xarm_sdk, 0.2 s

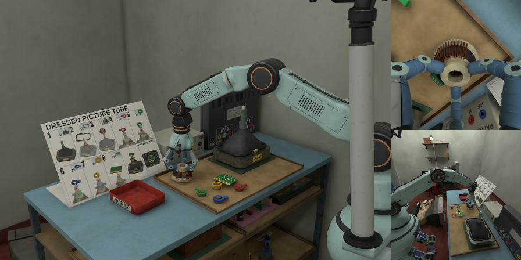R 607 162 54, -1 0 -100, 99 14 -1, 38, tips 0 -28 132, 23 14 132, -23 13 132. Base. Camera -415 1086 722, 67 -65 -35, -70 -72 0
arm.set_servo_cartesian([607.3, 161.9, 54.3, -179.6, 0.0, 98.1])
arm.set_gripper_position(227)
arm.move_thumb(0.0, -27.7, 132.4)
arm.move_index(22.7, 14.2, 131.7)
arm.move_middle(-23.0, 13.1, 132.0)
base.move(0.0, 0.0, 0.0)

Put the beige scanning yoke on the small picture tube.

arm.set_servo_cartesian([607.4, 161.9, 60.1, -179.6, -0.2, 98.0])
arm.set_gripper_position(139)
arm.move_thumb(0.0, -14.2, 125.4)
arm.move_index(7.1, 3.7, 122.2)
arm.move_middle(-7.0, 3.1, 122.0)
